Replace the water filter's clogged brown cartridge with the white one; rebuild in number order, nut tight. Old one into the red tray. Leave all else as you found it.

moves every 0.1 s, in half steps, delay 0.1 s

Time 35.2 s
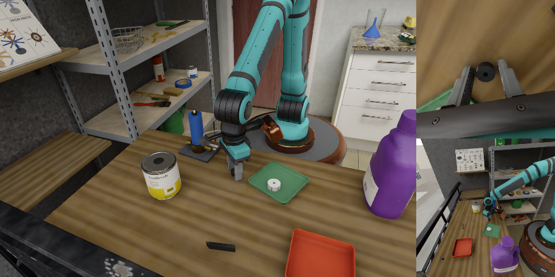C535 R506634397500600500465500594038

R500410503
R498378507
R493358511
R485346519
R478344530500500500494
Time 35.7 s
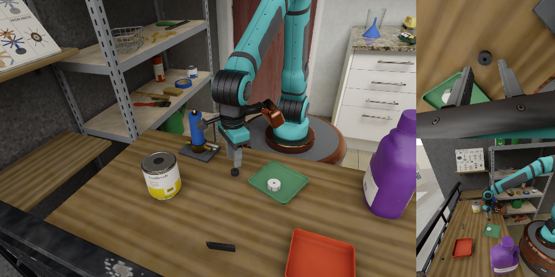C535 R505613398500600500465500594038

R464350545500502500500
R453360560500506500500
R436380578500510500500
R424402595500516500500
R412432609501518502500
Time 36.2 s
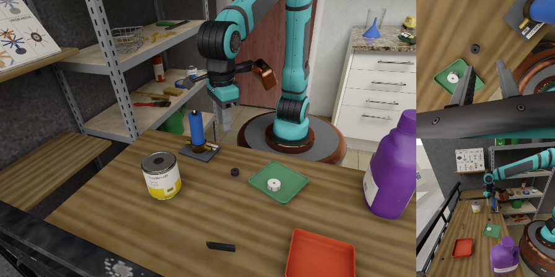C535 R498590407500600499467501594032

R407460615501518502500
R409492611501516502500
R419518598501514502500
R441536571
R466540544
